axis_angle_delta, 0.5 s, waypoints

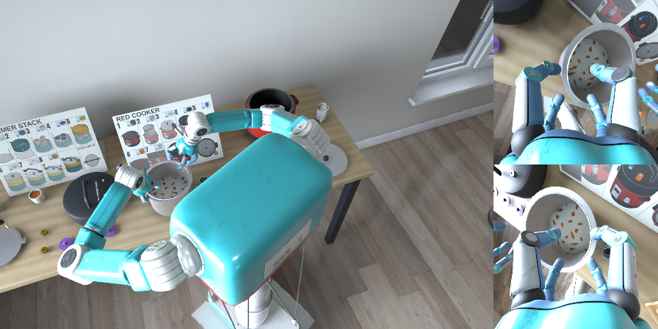R 467 -62 207, 28 34 -90, -61 -66 -44, 59, tips 0 -37 123, 36 0 123, 0 36 123, -37 0 123. L 458 108 200, 31 -28 -91, 70 -58 42, 60, tips 0 37 123, 37 0 123, 0 -37 123, -37 0 123. Base. Camera -342 372 1356, 42 -42 -80, -71 -70 -1

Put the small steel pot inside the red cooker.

right position: 0.2 -0.6 -2.0; rotation: 0.34 -0.93 -0.13 0.1; gripper: 6.0; thumb: 0.0 -0.1 0.0; index: 0.0 0.0 0.0; middle: 0.0 0.0 0.0; ring: 0.0 0.0 0.0
left position: -0.2 -0.2 -2.2; rotation: -0.55 -0.83 0.01 0.5; gripper: 5.1; thumb: 0.0 -0.5 -0.1; index: -0.7 0.0 -0.1; middle: 0.0 0.7 -0.1; ring: 0.7 0.0 -0.1
base: 0.0 0.0 0.0
